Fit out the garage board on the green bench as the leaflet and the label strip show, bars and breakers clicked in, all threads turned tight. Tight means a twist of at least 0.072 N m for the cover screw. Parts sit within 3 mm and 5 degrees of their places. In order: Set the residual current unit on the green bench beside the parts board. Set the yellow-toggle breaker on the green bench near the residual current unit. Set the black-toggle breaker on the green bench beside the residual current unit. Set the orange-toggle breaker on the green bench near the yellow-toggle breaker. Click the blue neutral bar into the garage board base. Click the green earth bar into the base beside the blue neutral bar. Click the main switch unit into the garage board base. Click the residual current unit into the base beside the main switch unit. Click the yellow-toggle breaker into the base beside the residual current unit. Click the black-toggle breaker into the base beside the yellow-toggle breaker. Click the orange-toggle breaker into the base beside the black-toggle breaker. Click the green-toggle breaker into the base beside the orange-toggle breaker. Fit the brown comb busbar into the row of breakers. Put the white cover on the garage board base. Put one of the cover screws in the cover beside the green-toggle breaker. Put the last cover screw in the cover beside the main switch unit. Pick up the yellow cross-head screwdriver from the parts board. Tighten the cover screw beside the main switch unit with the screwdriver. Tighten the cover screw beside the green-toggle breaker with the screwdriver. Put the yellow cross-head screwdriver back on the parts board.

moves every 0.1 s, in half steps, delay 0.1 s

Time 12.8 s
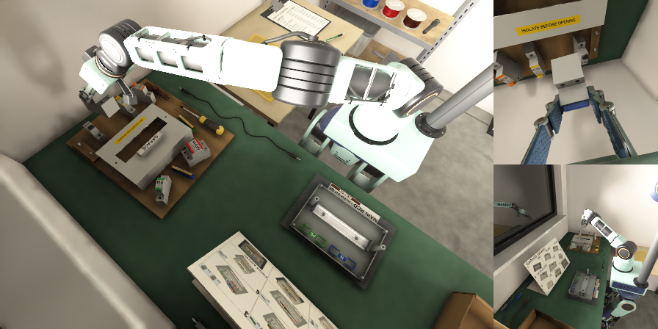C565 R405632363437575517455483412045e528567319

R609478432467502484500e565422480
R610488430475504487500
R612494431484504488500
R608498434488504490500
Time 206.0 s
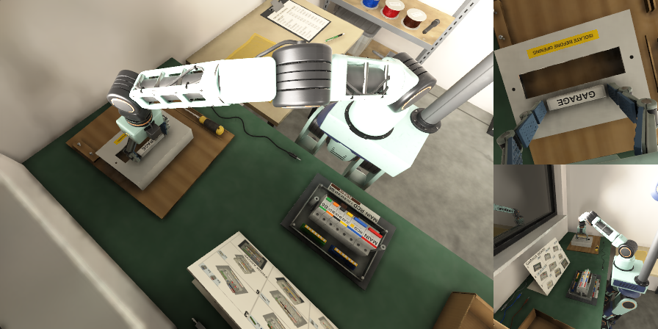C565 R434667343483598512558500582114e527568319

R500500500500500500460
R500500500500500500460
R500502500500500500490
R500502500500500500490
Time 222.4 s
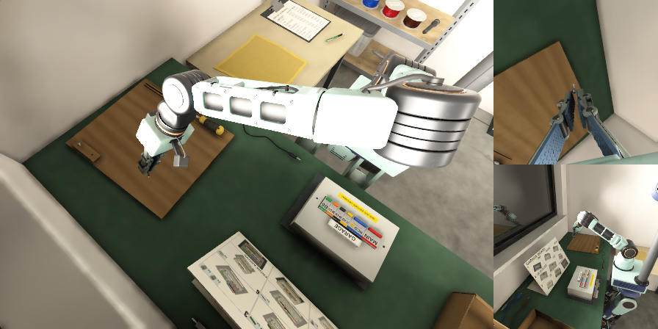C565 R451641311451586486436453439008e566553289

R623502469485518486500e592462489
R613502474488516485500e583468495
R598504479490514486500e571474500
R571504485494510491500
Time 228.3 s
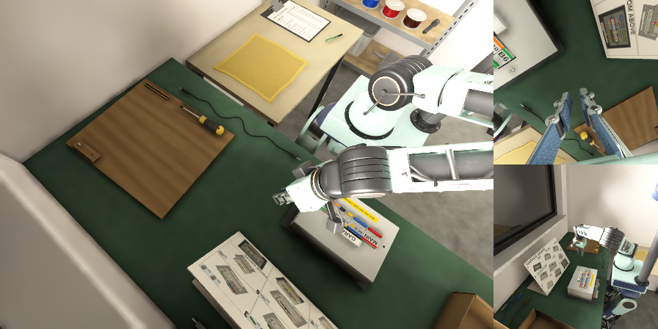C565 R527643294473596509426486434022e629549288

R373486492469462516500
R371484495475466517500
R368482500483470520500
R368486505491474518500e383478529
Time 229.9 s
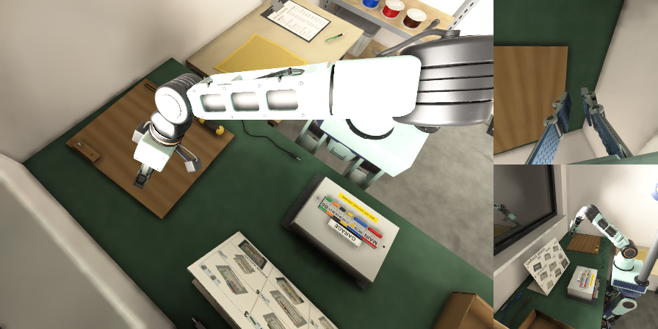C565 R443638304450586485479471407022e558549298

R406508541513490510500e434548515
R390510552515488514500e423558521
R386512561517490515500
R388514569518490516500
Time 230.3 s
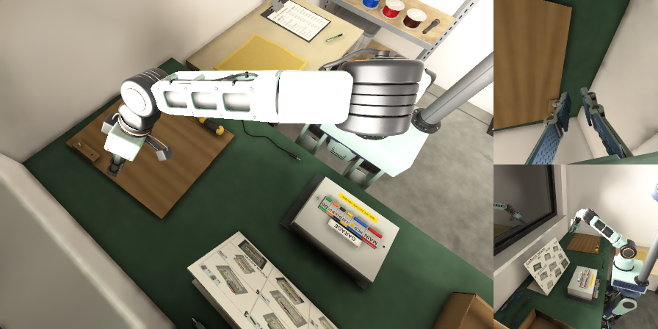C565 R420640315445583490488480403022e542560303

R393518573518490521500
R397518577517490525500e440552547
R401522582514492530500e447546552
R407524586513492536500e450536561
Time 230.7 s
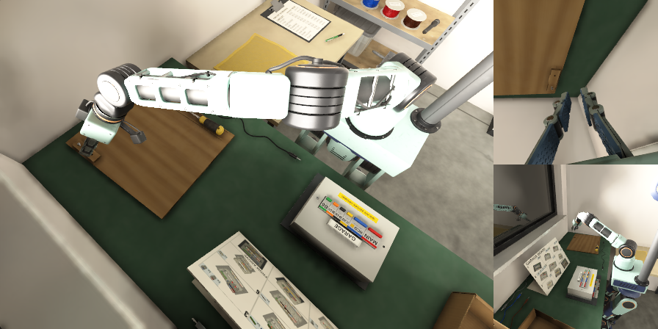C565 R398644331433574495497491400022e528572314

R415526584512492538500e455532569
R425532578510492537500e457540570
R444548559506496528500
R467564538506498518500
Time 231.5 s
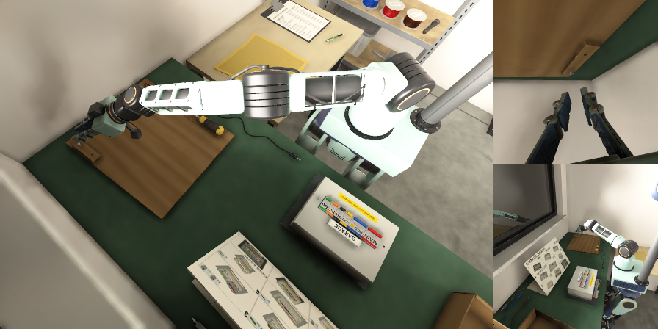C565 R381667350416554496504500400022e516593330

R500528500
hold
hold
hold
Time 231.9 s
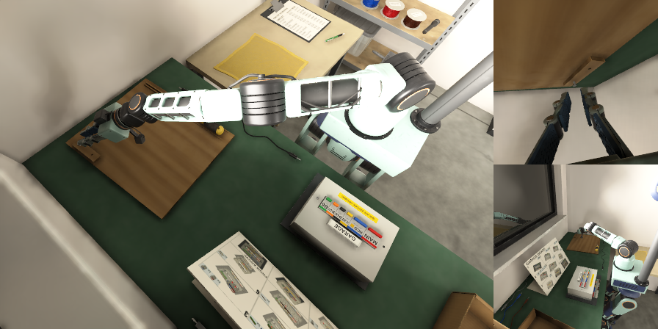C565 R381671350416553497504500400022e516596330

R500500500
R491506499
R473518497
R462524500501500503500
R465522499
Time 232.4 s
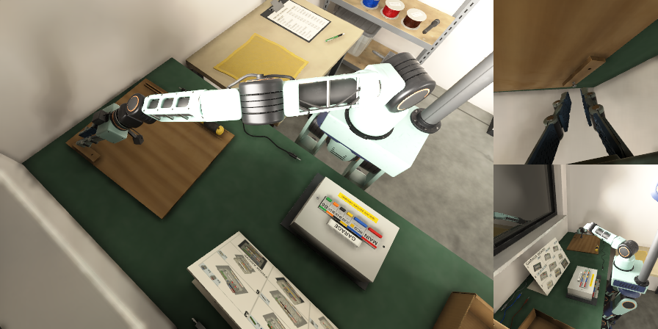C565 R377673349416553497504500400022e514602335

R472516499
R477512500
R484510499
hold
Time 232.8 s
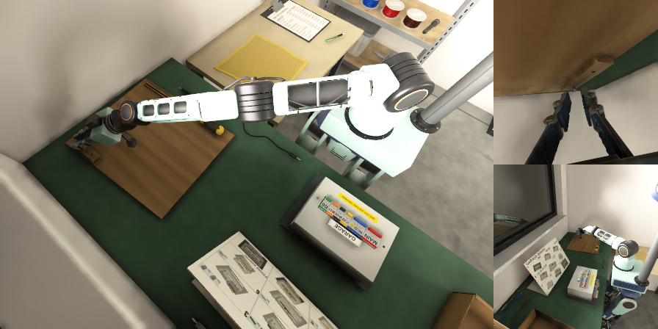C565 R371677349415553497504500400022e513611342

hold
hold
R499500502
hold
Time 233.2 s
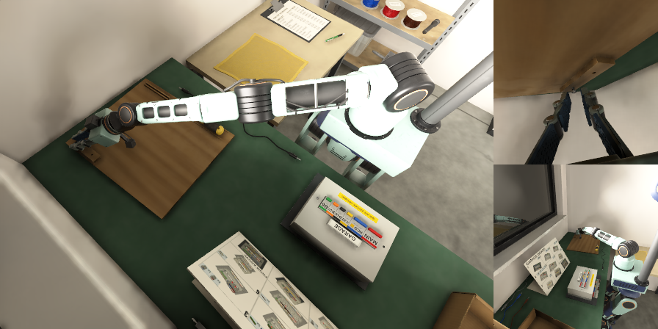C565 R371677349415552497504500400022e513612342

R500500500500500500478
hold
hold
hold
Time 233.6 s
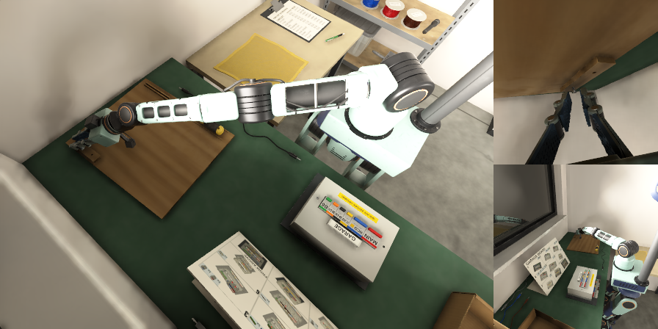C565 R371677349415552497504500400010e513612342

hold
hold
hold
hold
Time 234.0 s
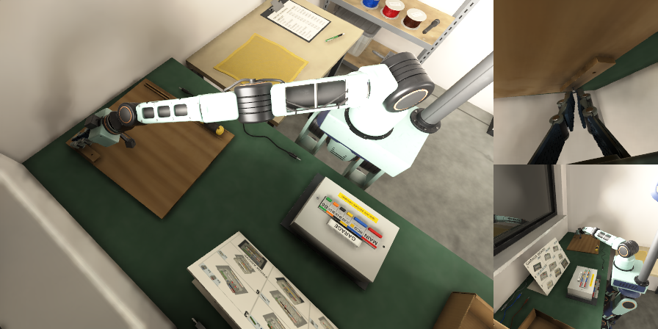C565 R371677349415552497504500400008e513612342

hold
hold
R500484500
R500464500
R501440498
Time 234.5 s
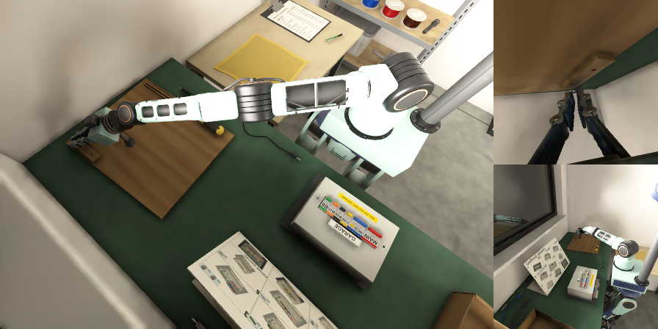C565 R371673349415552497504500400007e513608341

R503426499
R503412499
R507408497499500497500
R526418481498500492500
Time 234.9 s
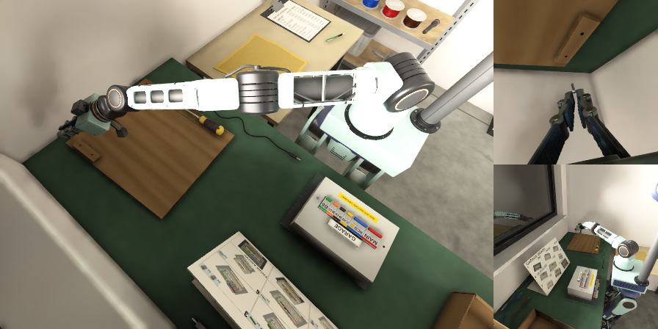C565 R371655349415553496505500400007e514594337

R553438465498500485500
R580466444495500478500
R599490432495500471500e548428419
R608502426494500468500e553442420
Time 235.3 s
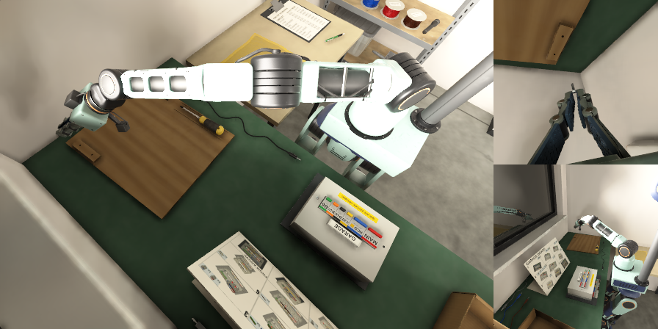C565 R387646338423564494505496400007e522576324

R608504426494500468500e553450430
R600504430495500471500
R588504439495500474500
R566506454497500479500
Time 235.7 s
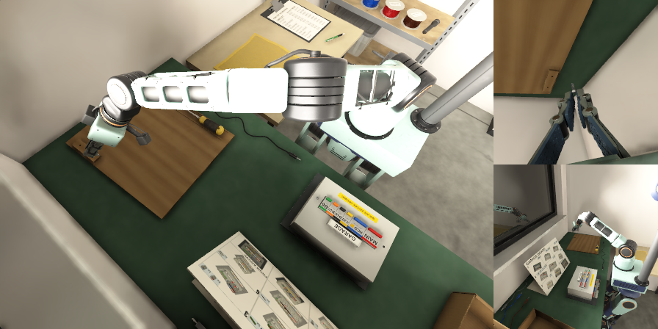C565 R408647323438578491503491400007e533566311

R545504469498500485500
R522502483
hold
R500502500
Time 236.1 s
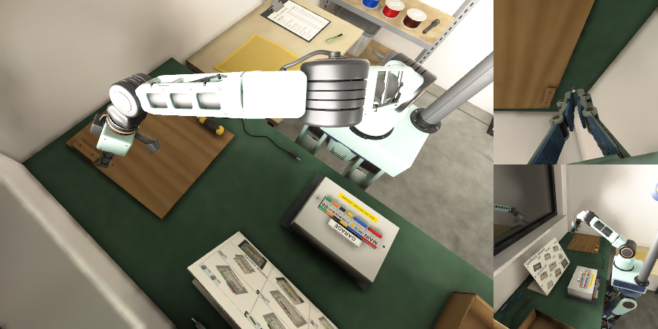C565 R414647319443582490503490401007e536564308

hold
B499501500
B494503500
B485507500
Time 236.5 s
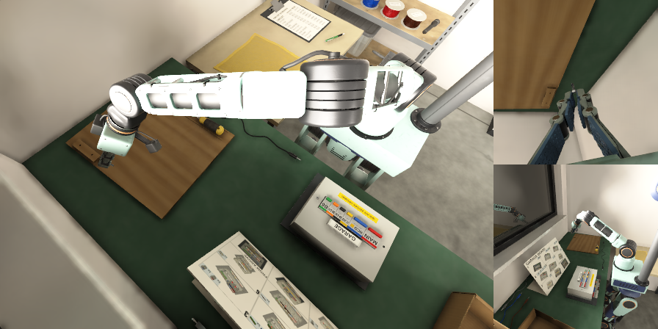C565 R414647319443582490503490401007e536564308

B474512501
B464518501
B455522501
B448525501
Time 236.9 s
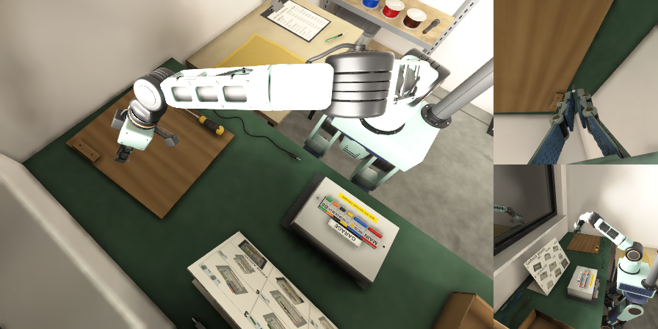C565 R427647324444582490503490401007e546564313

B444527501
B442529501
B442529502
B443528502
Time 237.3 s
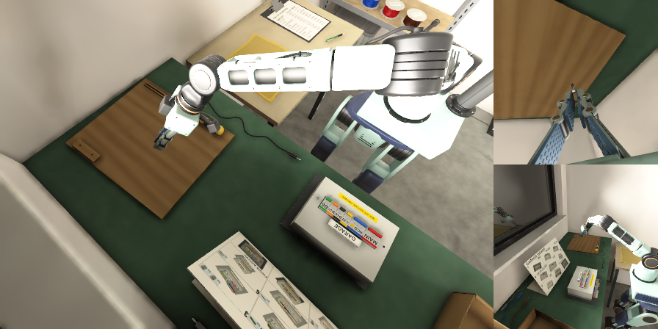C565 R455647336443582490503490401007e577564326

B447525501
B454522501
B461519501
B470515501
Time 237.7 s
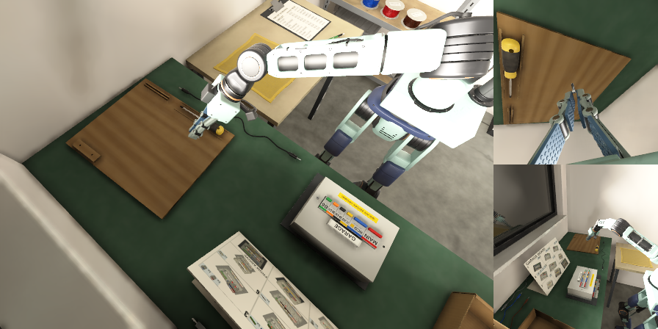C565 R476647345443582489504490401007e598564335

B480510500
B491504500
hold
hold
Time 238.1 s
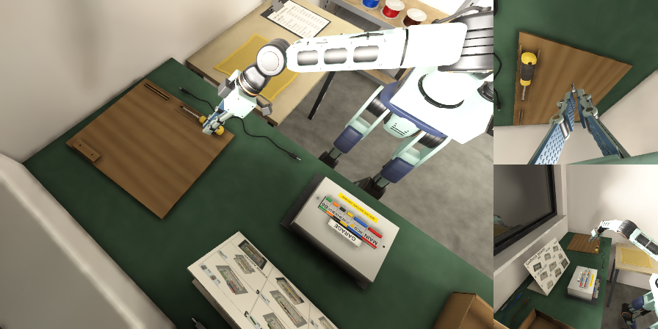C565 R482647347443582489504490401007e604564338

hold
hold
hold
hold
R514494500498502499500
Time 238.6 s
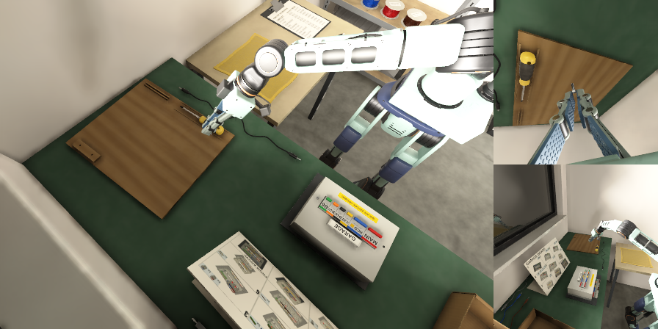C565 R481647347443582489504490401007e603564338

R534488495495506497500
R560478472492508495500
R583474448491508492500
R597472434491506492500e579448462
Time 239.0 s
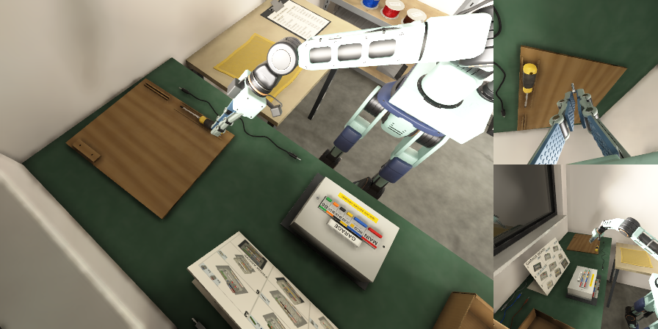C565 R493643342445583488499484401007e613555334

R604474431489506491500e584452466
R605478429489506488500
R606480427489504488500
R605482429489502488500
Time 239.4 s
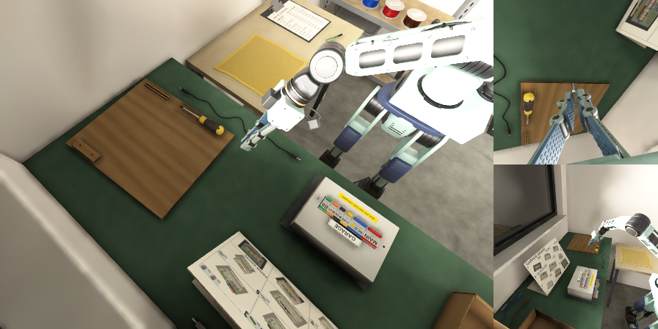C565 R516638327450585483493476403007e631544329

R606486427489500488500e578464493
R607490429490500486500e578470493
R608494427490502486500e577472499
R606498427490502489500e574474502
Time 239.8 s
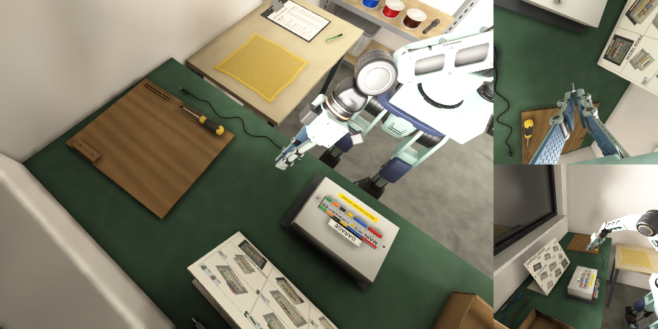C565 R539636311457587476490469405007e648537329

R605500429492500490500e573478504
R606504427494500491500e574484502
R597508434496502495500e573492501
R582508443e563498498
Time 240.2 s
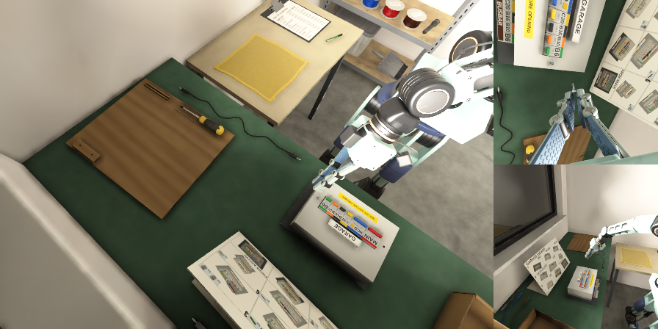C565 R559636298461588472488465407007e660533329

R563508457499502497500
R539506475
R524504485500500500500
R526504481502500501500
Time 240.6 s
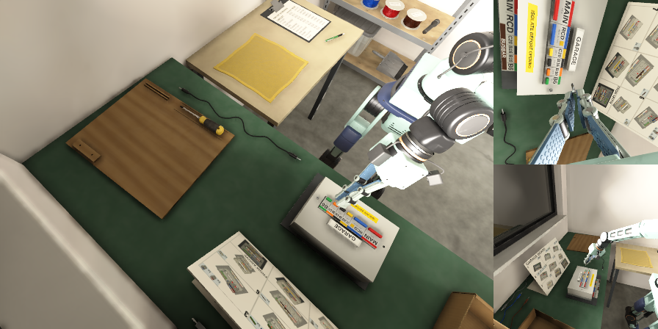C565 R571638290462588472486465407007e672533329

R542508472503502502500
R562512459508506510500e584536473
R574516450515508517500
R578518448523512527500e646602451
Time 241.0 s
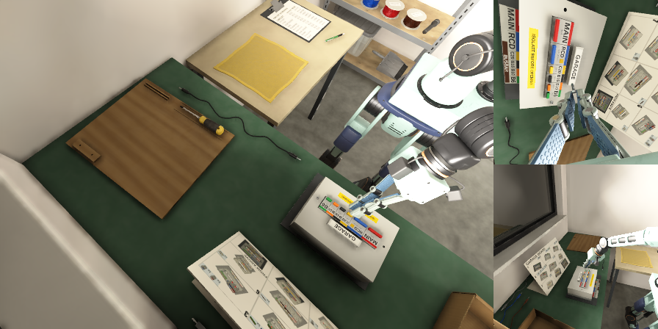C565 R584640282455587479485470406007e689541323

R572520451531514537500e648632454
R567518455535514541500e637654464
R563516457534516543500e610660476
R557516463531514541500e577656483
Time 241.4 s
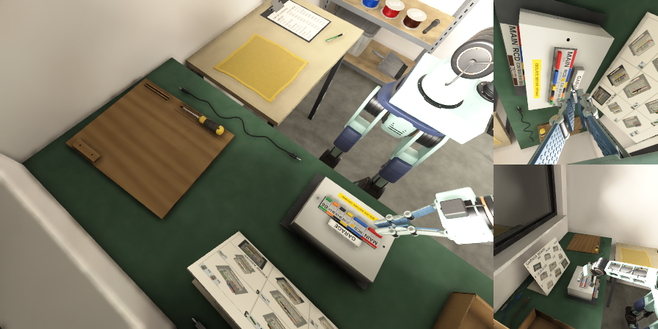C565 R597643273434575502482487402007e713563317

R548516469527512536500
R537512476519510526500
R525508483513506518500
R510504492
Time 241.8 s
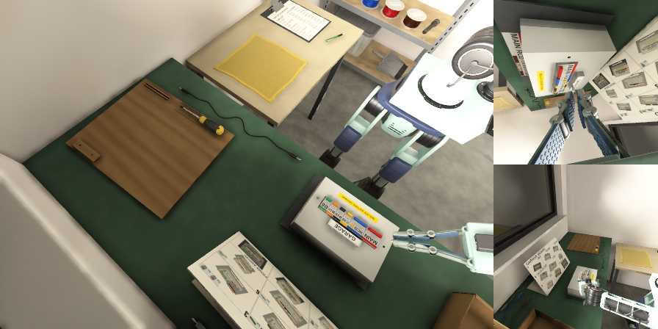C565 R608646266418554520476499403007e725596314

R501502498502500501500
hold
R500500500
R501504498
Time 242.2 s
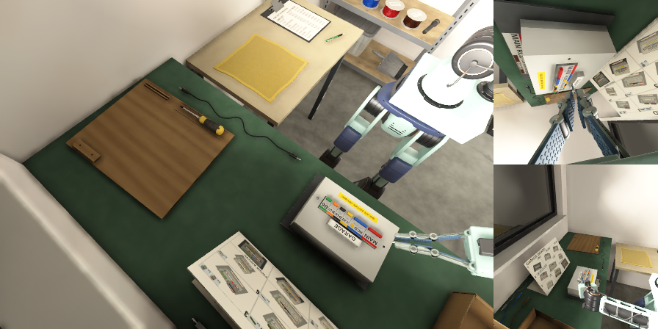C565 R608647266418553521476500403007e725596314

R499518497
R500536496
R502542494
R502538494
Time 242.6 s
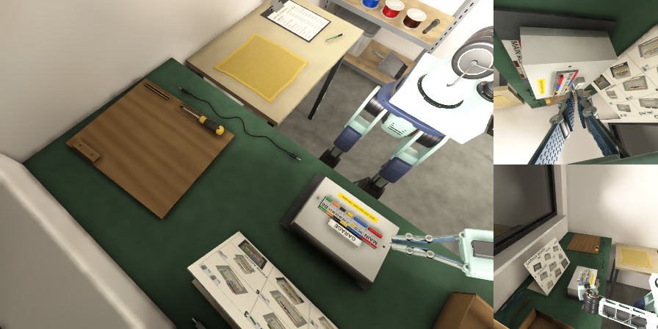C565 R608653265418553521475500403007e725600313

R500522496500500500500
hold
hold
hold
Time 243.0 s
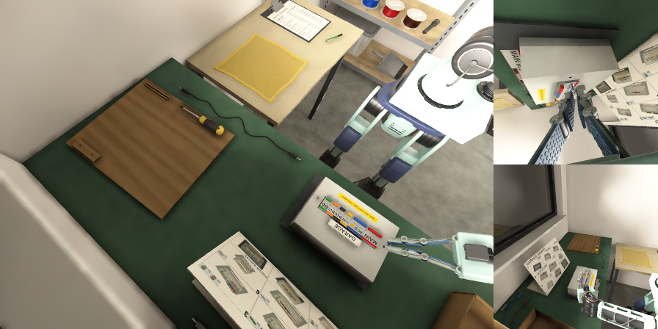C565 R608656264418553521475500403007e724602313

hold
hold
R498500499
hold
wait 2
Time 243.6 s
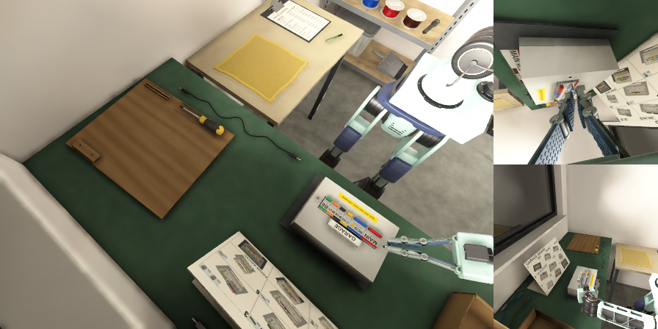C565 R608656264418553521475500403007e724602313

R502508501
R502516501
R502514501
R501510498
R501508498
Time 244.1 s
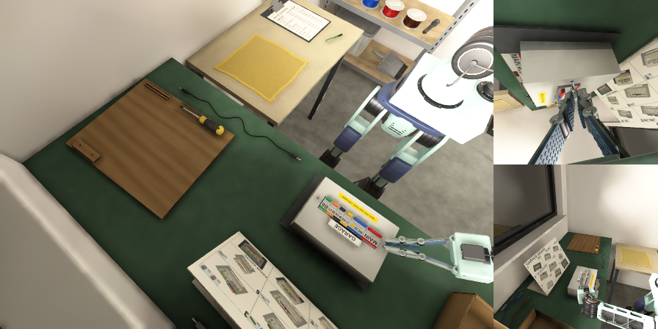C565 R608658264418553521475500403007e724603313

R500508500
R500510500
R500512500
hold
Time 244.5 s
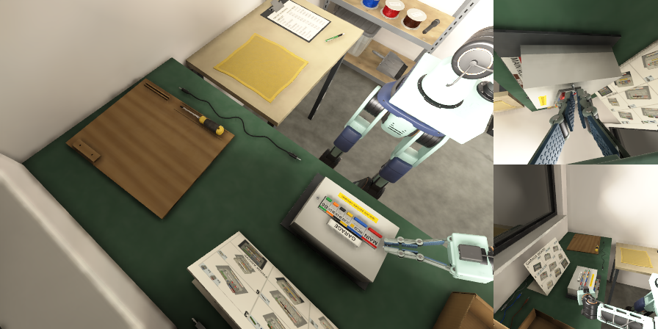C565 R609660264418553521475500403007e724604313

hold
hold
R499500502500500500510
R499500502500500500507
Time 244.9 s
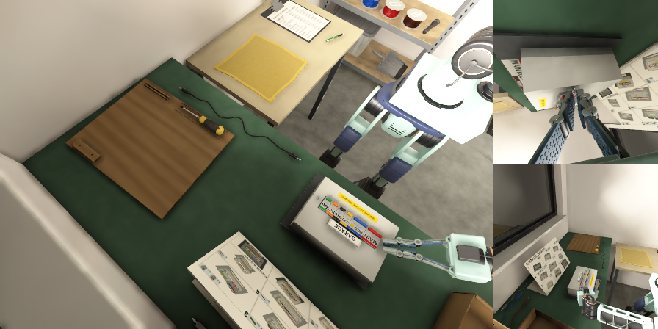C565 R609661264418553521475500403008e724604313

hold
hold
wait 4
R498476499
R495450504503500499500
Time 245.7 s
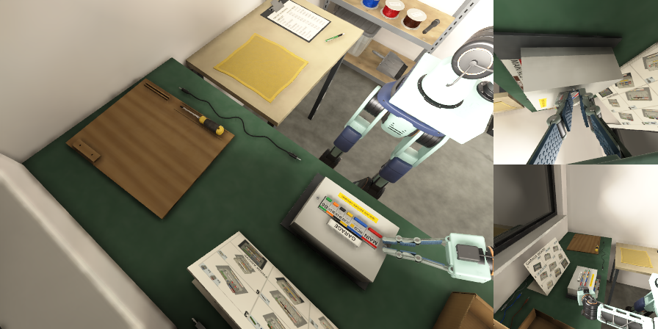C565 R608661264418553521475500403014e724604313

R480436520514500497500
R459436538527500496500e476464485
R435450558539500491500e460466477
R420464573550498489500e445474467
